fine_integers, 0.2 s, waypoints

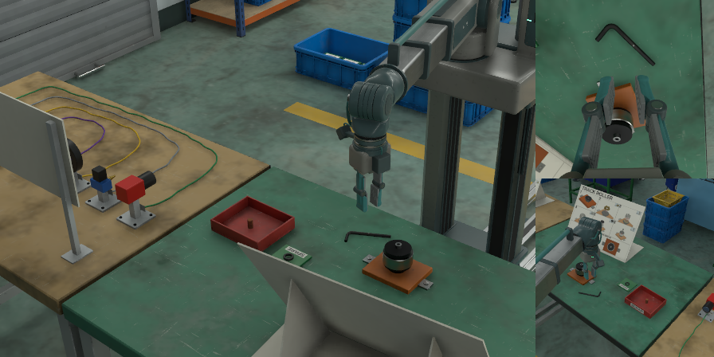R 756 188 104, 0 0 -100, -95 31 0, 22. Base. Camera 1977 998 1077, -63 -56 -53, -64 76 -4
75613,18751,10408,-18492,25377,57,2206,0,0,0

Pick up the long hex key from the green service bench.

74708,16928,9854,-24553,19573,-75,2209,-85,-3,0
